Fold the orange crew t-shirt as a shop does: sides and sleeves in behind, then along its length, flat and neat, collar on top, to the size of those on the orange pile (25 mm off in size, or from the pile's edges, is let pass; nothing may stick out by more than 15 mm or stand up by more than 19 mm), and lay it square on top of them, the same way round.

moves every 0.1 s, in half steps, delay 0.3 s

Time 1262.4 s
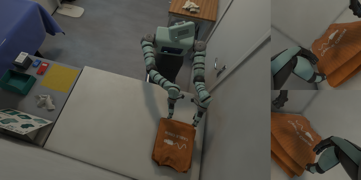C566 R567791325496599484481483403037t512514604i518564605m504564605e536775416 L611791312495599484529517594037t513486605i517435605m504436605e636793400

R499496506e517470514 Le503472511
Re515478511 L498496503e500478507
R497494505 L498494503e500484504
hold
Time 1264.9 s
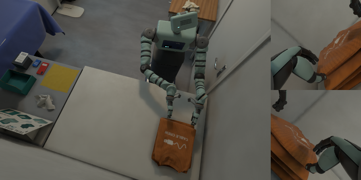C566 R568802327491582443486443419037t512514604i518564605m504564605e524788426 L612802314484582446524557579037t513486605i517435605m504436605e646811418

R499512502482500503500 L501512503483500506500
R501506503488500500500 L499506502
L498500503496500502500
L498496503
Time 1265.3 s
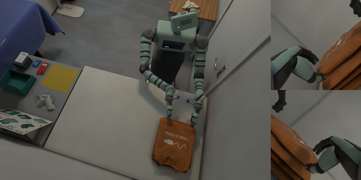C566 R568805327490573432489432428037t512514604i518564605m504564605e522793428 L612805313481573434522568570037t513486605i517435605m504436605e648816423

hold
hold
hold
L499496502
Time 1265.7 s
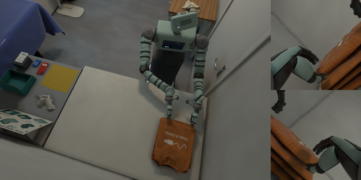C566 R568807327490569429489428431037t512514604i518564605m504564605e522794428 L612806313479569431520572566037t513486605i517435605m504436605e648817424

R497494501
L499494502
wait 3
R498496503504500500500t500505500i500496500m500495500 L499498502504500498500t500494500i500505500m500505500
R500498504512502500500 L499500502510500494500i500510500
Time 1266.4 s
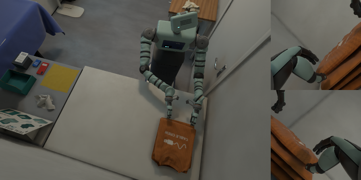C566 R568806326490569429489428431037t512514604i518564605m504564605e522794428 L612806313479569431520572566037t513486605i517435605m504436605e648817424

R500498504513502498500i500496500m500495500 L499500502514500496500t500494500i500505500m500505500
R499498506513502498500t500504500i500496500m500496500 L499500502514500496500t500495500i500505500m500505500
R499498506513502498500t500501500i500499500m500499500 L499498502512500495500t500498500i500501500m500502500
R500498504513500498500t501509498i500495499m500497499 L498498503512500495500t500494498i500505499m500501499
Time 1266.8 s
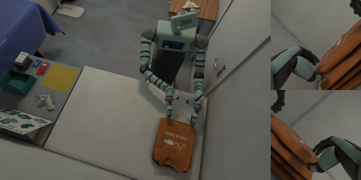C566 R568807327490573433488432428030t513518604i518561605m504560605e523793428 L612807313480573435522568570028t513481605i517441605m504440605e648816423

R498496503514500499500t500499500i500501500m499500500 L499500502514500496500t500498500i500502500m500502500
R498496503514502499500t501508498i500495499m500497499 L499500502514500496500t500494498i500504499
R500498504513502498500t500498501i500500501m500500501 L499498502512500495500t501487496i500507498m500505499
R500498504513502498500t500504500i500498500m500499500 L499500502512500495500t500501500i500499500m500501500
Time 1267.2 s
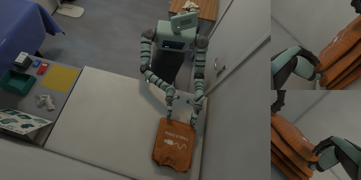C566 R568807327490580440487439421022t513523604i518557605m504557605e524792427 L612808313483580442524560576019t513476604i517445605m504443605e647814421

R498498503513502498500t501511497i500493498m500496499 L499500502514500496500
R498498503513500498500t499498501i500501500m500501500 L497502501514500496500
R498498503513500498500t499495501e508480493 L497502501514500496500
R499498502514500496500 L498502499514500496500t500502501
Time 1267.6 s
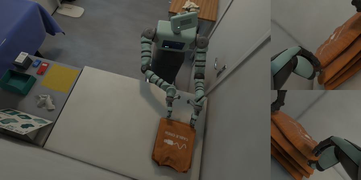C566 R568808328490586449485448416019t513525604i518556605m504556605e525790426 L612809313485586450525552582010t513470603i517448604m504446605e646811419

R499498502515500497500 L498502499514500496500
R499500502515500497500 L497502501514500496500
R499500502513500498500 L499502502512500495500
R498498503513500498500 L500500500512500495500
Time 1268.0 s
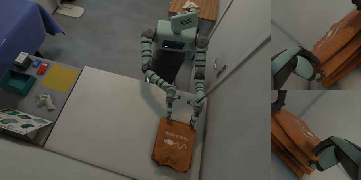C566 R568808328492591458484458411022t512523604i518557605m504557605e527787425 L612811312488591460527542587018t513476604i517445605m504445605e645807416

L499498502
R500496504 L498496503503500499500
hold
hold
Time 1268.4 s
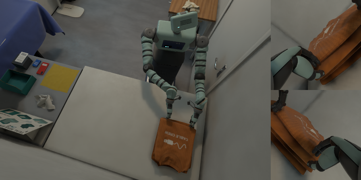C566 R568809328494594468484467407023t512522604i518557605m504557605e530784424 L612812312490594468528533590019t513477605i517445605m504445605e643803413

hold
hold
hold
R500498504
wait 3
R496496500 L498496499
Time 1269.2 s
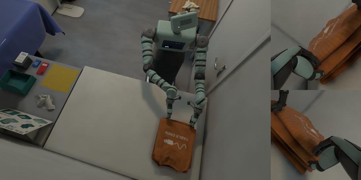C566 R568809328494594468483467407023t512522604i518557605m504557605e530784424 L612812312490595469528532590019t513477605i517445605m504445605e643802413

R495494497501500498500 L496496495
R496494495 L496496495
R495496493 L496496495
R496494495 L497496494
R495494497 L498494496
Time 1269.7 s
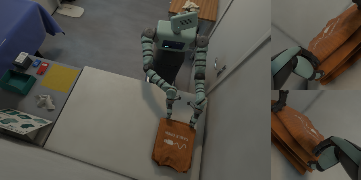C566 R568809327494595468483468407023t512522604i518557605m504557605e530783424 L611812311490595469528532590019t513477605i517445605m504445605e643801413

R496494495498500499500 L498492496
R498494496 L496492495
R497494498497500501500 L496494495
R495496497 L498494496
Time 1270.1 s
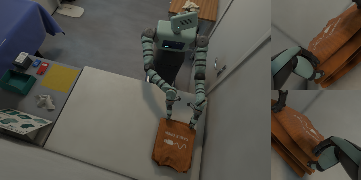C566 R567809326494595468483468407023t512522604i518557605m504557605e532782424 L611813310490595469528532590019t513477605i517445605m504445605e642799412

R495496497 L498494496
R497496498 L496494495
R497498498498500499500 L496496495
R497500498497500501500 L496496495
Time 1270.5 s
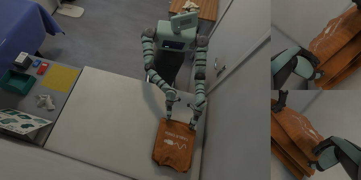C566 R566809324494594467483467407023t512522604i518557605m504557605e533780423 L610812308490595469528532590019t513477605i517445605m504445605e641797410

R497502498 L496496495
R497500498 L498498496
R497500498 L498498496
R497500498497500501500 L498496496
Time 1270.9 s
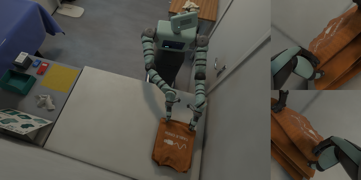C566 R566809322494594466483466408023t512522604i518557605m504557605e534779423 L610812306490595469528532590019t513477605i517445605m504445605e640794409

R497502498 L498498496i500500501
R497502498498500499500 L496498495
R497502498 L496498495m499500501
R496502500 L498496496
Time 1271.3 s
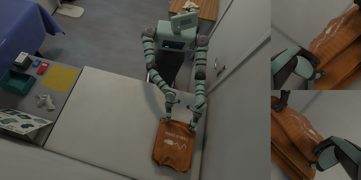C566 R565810320494594466483465408023t512522604i518557605m504557605e536778423 L609812304490595469528532590019t513477605i517445605m504445605e639791408

R496502500 L498498496
R497502501 L498496496i501499500
hold
Lm500499500
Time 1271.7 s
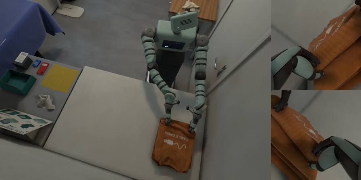C566 R565811319494593465483464408023t512522604i518557605m504557605e538777423 L608812302490595469528532590018t513477605i517446606m503445606e638788407

hold
Li500499500
hold
Ri500500501m500499500
R496498507 L499498506m501499500
R497498510 L498498508
Li499499499m501499499
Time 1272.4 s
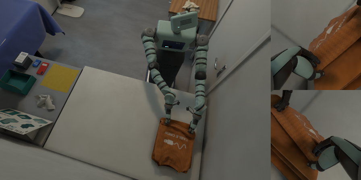C566 R565812318494593465483464408023t512522604i518557605m504557605e540776423 L608812301490595469528532590019t513477605i518445605m503445606e637785406

Rm499500500 Lm500500499
hold
Li500499500
Ri500501499 Li500500501
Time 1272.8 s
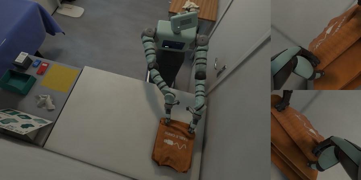C566 R565812318494593465483464408023t512522604i518557606m504557605e539777423 L608813301490595469528532590019t513476605i518445605m504444605e637786406

Rt500501500i500497499m500499500 Lt500498500i500498501m500500501
R497496505495500501500t500505500i500493499m501495500 L500496504495500501500t500494500i500503501m500503501
R496498502489500503500i500495500 L500496504487500502500i500504500m500504501
R496498502485500503500i500496500m501495500 L500498504485500503500t500495500i500505500m500505500
R497498505485500503500t500504500i500496500m500495500 L500496504484500504500t500495500i500506500m500506500
R497498505486500501500t500504500i500496500m500495500 L498496503484500504500t500495500m500506500
